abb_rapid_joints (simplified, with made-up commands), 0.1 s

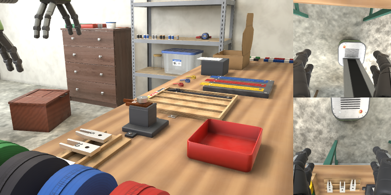R joints -17 -40 72 80 58 -145 -15, 371 -106 162, 0 0 -100, 0 100 0, 126, tips 18 -74 147, 18 74 147, -18 74 147, -18 -74 147. L joints -7 -59 95 81 111 158 -152, 348 165 239, 0 0 -100, 0 -100 0, 126, tips 18 74 147, 18 -74 147, -18 -74 147, -18 74 147. Torso joints 801. Base. Camera 1007 -517 289, -43 85 -29, 89 45 -1
T_ROB_R: MoveAbsJ [-17.4,-40.3,71.9,79.8,57.9,-145.2,-14.6], v10, fine, tool0;
T_ROB_R: g_MoveTo 126.1;
T_ROB_R: Set_thumb [18.4,-73.8,146.7];
T_ROB_R: Set_index [18.4,73.6,146.7];
T_ROB_R: Set_middle [-18.4,73.6,146.7];
T_ROB_R: Set_ring [-18.4,-73.6,146.7];
T_ROB_L: MoveAbsJ [-6.7,-59.4,95.0,80.9,111.3,157.9,-152.0], v10, fine, tool0;
T_ROB_L: g_MoveTo 126.1;
T_ROB_L: Set_thumb [18.4,74.0,146.6];
T_ROB_L: Set_index [18.4,-74.1,146.5];
T_ROB_L: Set_middle [-18.4,-74.1,146.5];
T_ROB_L: Set_ring [-18.4,74.1,146.5];
Set_torso [801.3];
Set_base [0.0,0.0,0.0];

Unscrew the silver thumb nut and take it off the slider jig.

T_ROB_R: MoveAbsJ [-17.4,-39.3,71.8,78.7,58.0,-145.2,-14.7], v80, fine, tool0;
T_ROB_L: MoveAbsJ [-6.4,-58.2,95.0,79.4,111.4,157.8,-152.2], v80, fine, tool0;
Set_base [24.0,6.7,-0.2];
